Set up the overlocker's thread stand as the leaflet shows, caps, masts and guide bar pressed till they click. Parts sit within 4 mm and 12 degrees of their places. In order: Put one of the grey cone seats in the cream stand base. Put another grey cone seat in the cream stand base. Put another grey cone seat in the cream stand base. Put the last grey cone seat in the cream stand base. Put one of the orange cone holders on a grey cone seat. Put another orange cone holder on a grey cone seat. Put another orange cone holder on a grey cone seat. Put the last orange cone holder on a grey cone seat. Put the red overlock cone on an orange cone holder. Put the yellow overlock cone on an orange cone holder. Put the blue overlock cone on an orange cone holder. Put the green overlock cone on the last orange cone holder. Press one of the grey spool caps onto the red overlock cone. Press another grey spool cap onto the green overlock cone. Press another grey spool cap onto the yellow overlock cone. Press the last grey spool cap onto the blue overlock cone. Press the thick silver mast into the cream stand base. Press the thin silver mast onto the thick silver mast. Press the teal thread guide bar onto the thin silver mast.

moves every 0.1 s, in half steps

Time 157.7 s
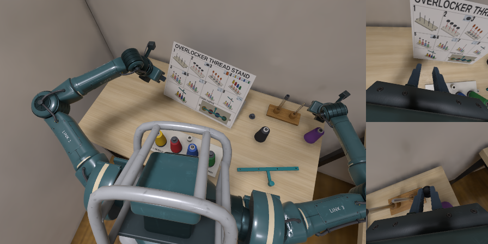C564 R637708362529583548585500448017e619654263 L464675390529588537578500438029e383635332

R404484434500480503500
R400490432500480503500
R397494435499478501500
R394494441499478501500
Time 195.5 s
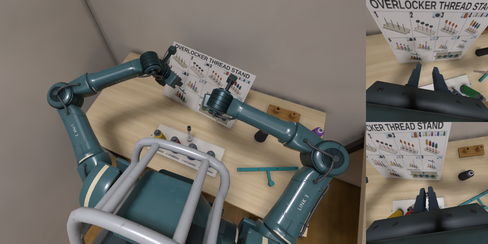C564 R520669349514588545596500472008e577630287 L482675383535588531566500425029e392635340

R392476479500496500500
R396478477500494500500
R403482479
R427498484
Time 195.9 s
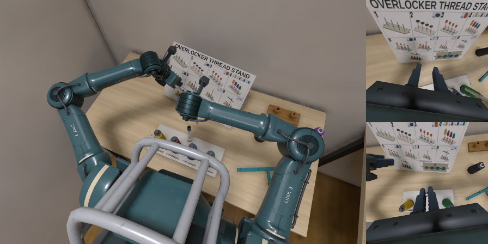C564 R498665344512588545597499475008e562625294 L482675383535588531566500425029e392635340

R452512490500498500500
R479518495
R494512500
R500506500
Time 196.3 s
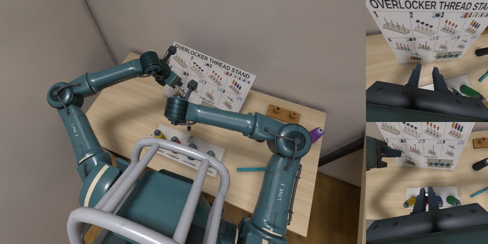C564 R492667343512588545597499476008e557625296 L482675383535588531566500425029e392635340

hold
hold
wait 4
R501502501
R500506503500500503500
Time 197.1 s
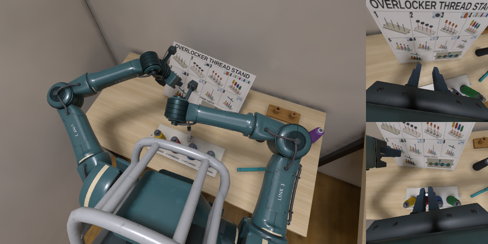C564 R492667343512588545597499476008e557626296 L482675383535588531566500425029e392635340

R500510503498500504500
R499512501
R500512500
R500512500
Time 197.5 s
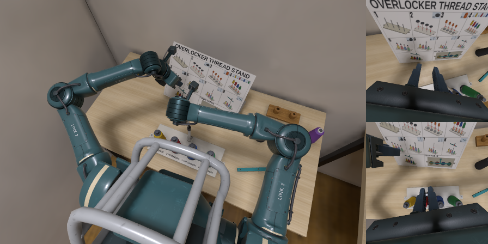C564 R492670343510589545597501476008e558627297 L482675383535588531566500425029e392635340

R500512500
R499512501
R499512501501500501500
R499512501
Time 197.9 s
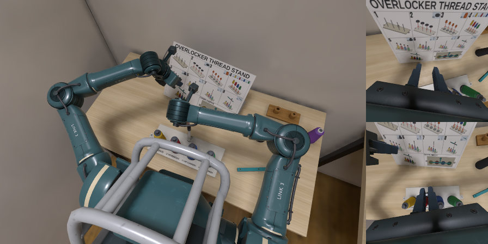C564 R492672343511589544597500476008e558628297 L482675383535588531566500425029e392635340

R499512501
R499512501
R499512501
R499512501
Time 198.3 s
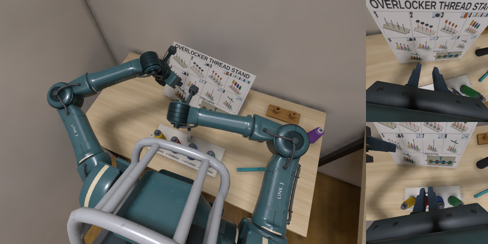C564 R492675343511589544597500476008e558629297 L482675383535588531566500425029e392635340

R499512501
R499512501
R499514501
R499518501
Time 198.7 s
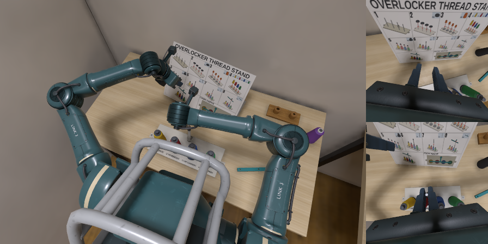C564 R492676343511589545597501476008e558630298 L482675383535588531566500425029e392635340

R499524501
R499526501
R500502503500500500500
hold
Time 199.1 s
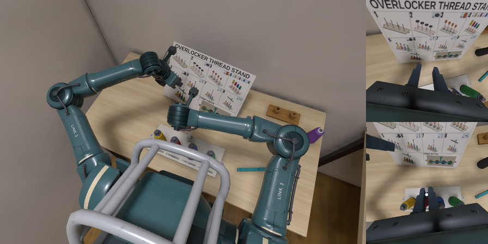C564 R492676343511588546597501475008e558630297 L482675383535588531566500425029e392635340

hold
hold
hold
hold
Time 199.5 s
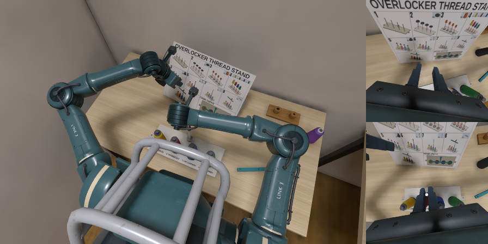C564 R492676343511588545597500475008e558630297 L482675383535588531566500425029e392635340

R499500501499500501514
hold
hold
hold
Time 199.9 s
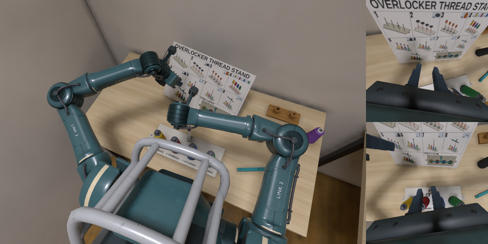C564 R492676343511589545597501476022e558630298 L482675383535588531566500425029e392635340

hold
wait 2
R500470500
R504444496
R530444480499506501500
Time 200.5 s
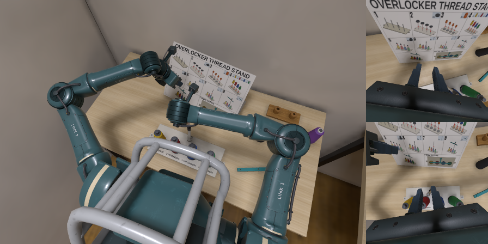C564 R492670343511589545597501476022e558627297 L482675383535588531566500425029e392635340

R562470463496512501514
R583506451496516501500
R589538446496516501500
R588558444494518500500
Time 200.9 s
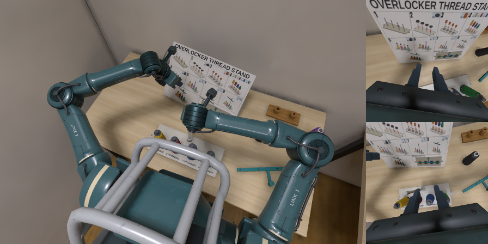C564 R507670334514590542594501466036e572628290 L482675383535588531566500425029e392635340

R586562446494518500500
R586564446494516503500
R586562446494516503500
R586562446496516501500
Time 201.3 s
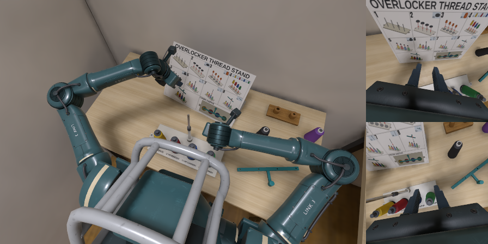C564 R526683323517591537589502455036e588635280 L482675383535588531566500425029e392635340

R586562446494518500500
R586562446494518503500
R585562447494516503500
R584562446496516501500e552534409
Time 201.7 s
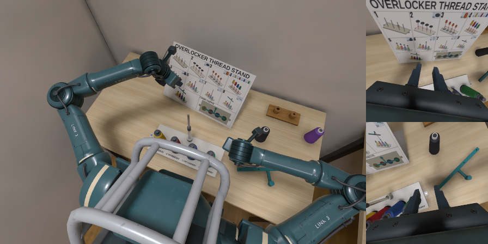C564 R544696312520593532583501445036e602644265 L482675383535588531566500425029e392635340

R585562444496516501500e545528399
R585560447496516501500e541530392
R585560447496516501500
R585560447497518503500
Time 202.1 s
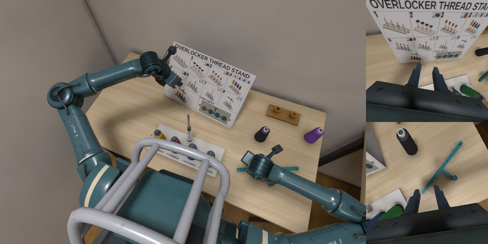C564 R559707302522594528577501436036e610651243 L482675383535588531566500425029e392636340

R584560446497518503500
R581558448497516503500
R575558454497514503500
R553554466497512503500
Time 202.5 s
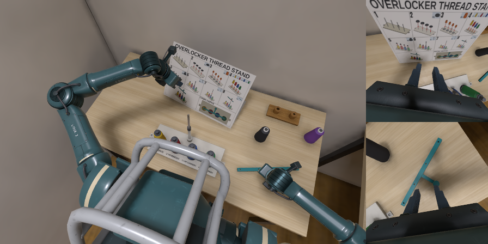C564 R578721291523595522568501427036e611656220 L482675383535588531566500425029e392636340

R533546480497508500500
R514530492
R504516499500502500500
R500506500
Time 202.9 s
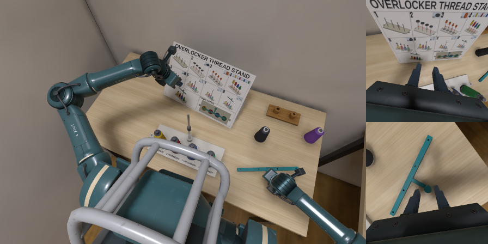C564 R583728288523595520565500424036e611657216 L482675383535588531566500425029e392636340

hold
hold
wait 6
R500518500
R501536499
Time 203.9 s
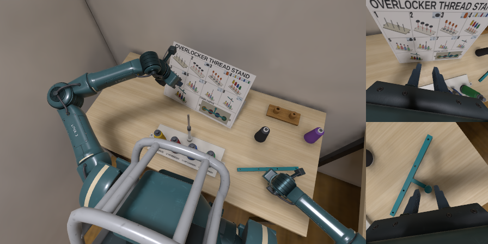C564 R583729288523595520565501424036e611658217 L482675383535588531566500425029e392636340

R501540499499500499500
R500530500499500499464
R500518500500500500500
hold
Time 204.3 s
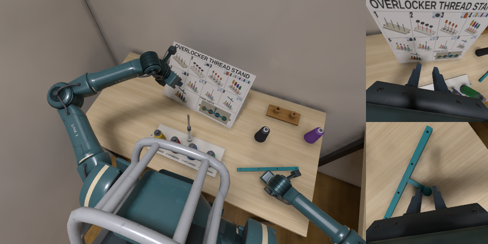C564 R583736288524595520565500424023e611660219 L482675383535588531566500425029e392636340

hold
R500502500
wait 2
R497474503500490500500
R491444508500478500500e500476486
